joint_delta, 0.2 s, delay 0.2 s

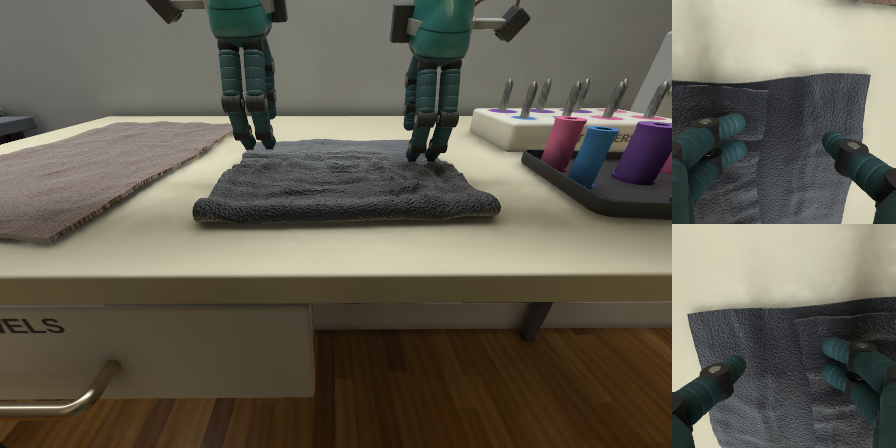R joints 103 53 -68 102 74 -88 -109, 561 -103 845, 25 -1 -97, -97 -1 -25, 59, tips 0 -39 146, 12 38 147, -12 38 147. L joints 104 52 -65 103 -106 90 73, 554 88 861, 26 -1 -97, 97 0 26, 59, tips 0 39 146, 12 -38 147, -12 -37 146. Torso joints 380. Base. Head 0 30. Camera 185 0 928, 87 0 -50, 0 -100 0

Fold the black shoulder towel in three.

R505489500461500505474501t500500500i500500500m500500500 L508489501458502496470501t500500500m500500500 B500500500 E500500
